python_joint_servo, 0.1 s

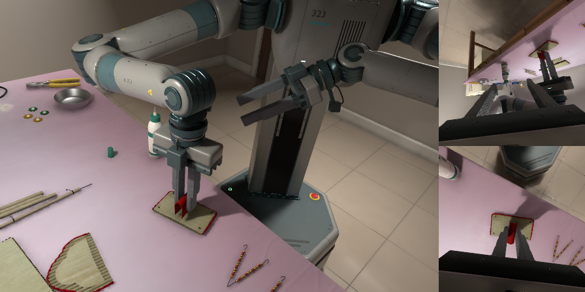R joints 61 58 -60 114 78 -100 77, 539 -353 799, 0 0 -100, 45 89 0, 19. L joints 85 10 -94 134 -145 48 -121, 360 -238 938, 8 -86 -50, 100 10 0, 84. Torso joints 596. Camera 1024 -308 1302, -81 2 -58, -3 100 9
right.servo_j([1.069, 1.011, -1.042, 1.982, 1.362, -1.753, 1.349])
right.gripper.move(0.019)
left.servo_j([1.482, 0.179, -1.636, 2.339, -2.527, 0.840, -2.120])
left.gripper.move(0.084)
torso.move(0.596)

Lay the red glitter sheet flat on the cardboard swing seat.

right.servo_j([1.045, 1.007, -1.052, 1.979, 1.335, -1.731, 1.347])
